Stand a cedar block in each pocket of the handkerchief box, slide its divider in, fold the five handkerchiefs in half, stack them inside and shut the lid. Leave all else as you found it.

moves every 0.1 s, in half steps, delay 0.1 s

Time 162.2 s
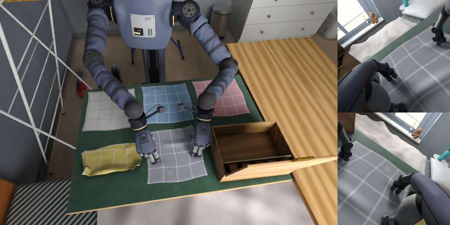C554 R487695337518598501526497403056t515511624i524582625m506582625r490540566l479539559e418640419 L529695345484599497495503600056t514489624i524418625m506417625r491460566l479461560e576664439

L499510497
Lt502499500
Rt499501501
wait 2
Rt500504500i500498500m500498500 Lt501495500i500502500m500502500
Rt501512499i499494500m500494499r500501498l500500498 Lt501488499i499506499m500505499r500499498l500500498
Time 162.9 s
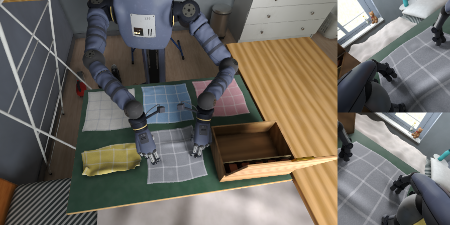C554 R487695337518598502526497403056t515511625i524582625m506582625r490540566l479539559e419640419 L529695344485599497495503600057t514489624i524418625m506418625r491460566l479461560e576664439

Rt501516498i499492500m500493499r500500497 L500510500498500499500t502480498i499509499m500509499r500500497
Rt501522496i499490499m500491498r500500497l501500497 Lt502477497i499510499m500510498l501500497
Rt501522496i500491499m500491499r500500497 L501510496497498501500t502478497i500508500m500508499r500500497l501499497
R501510496i500492499m500492499r500500497l501500498 L500510494t500505501i501497501m500498501r500500502l500500502
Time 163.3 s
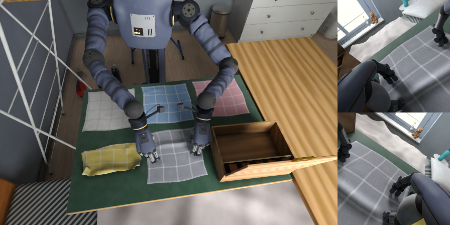C554 R487695337518598502526497403034t516525623i523573625m506573624r490540563l479540557e419640419 L529695345485599496495503600033t516475623i523428624m506427624r491460563l479461557e576664439

Rt500506500m500494500r500500497l500500498 L501508496498500499500t499508502i501497501m500497502l500500502
R500510500t500498501r500500497l500500498 L501510498498500499500t499510502r499500502l500501502
Rt499496501r500500499 L500510500498500499500t499503501i500502500m500500501r499500501l500500501
R499512502t499493502i501502501m500500501r500500502l500500502 Lt500496499i500505499m500503499r500500499l500500499
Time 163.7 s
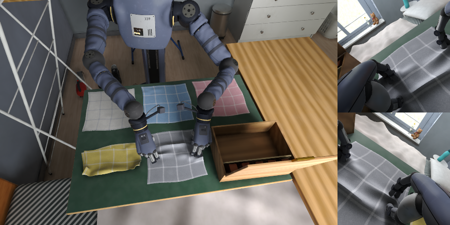C554 R487696336518598501526496403019t516534622i523567624m507569623r490540560l479540554e418640419 L529695344484599495495505600035t516475623i524426625m506426625r490460565l479461559e576664439

Rt499492502i501503501r500501504l500499503 L499512502t500489498i499508499m500507499r500500497l500500498
R499512502502502501500t499491502i501503501m500501502r500500503l500499505 L500512500498500499500t501483496i499510498m500509497
Rt499490502r500500502 L501512498m500508498r500500497l501499497
R500512500502500501500t499490502i500501500r500500502 Lt501488497i500505499r500500497
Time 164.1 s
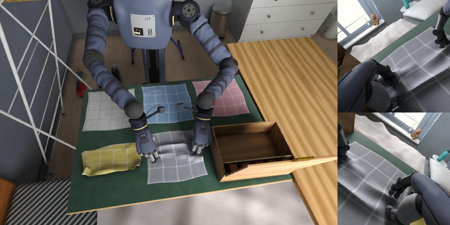C554 R487695337518598500525495403025t515530623i524569625m507570624r490540564l479539558e418640419 L529696345485599494495505600018t516467622i523435624m506433623r490460563l479461557e576664440

Rt499489502 Lt498515504i501493502m500495503r500500502l500500502
R501502498500500500500t499489502m500502502r500500502 L501502498t498518505m500492504l500502503
Rt499488502 Lt498518504m500490504
Rt499490501 Lt499516502m500493502r500500502l500500502
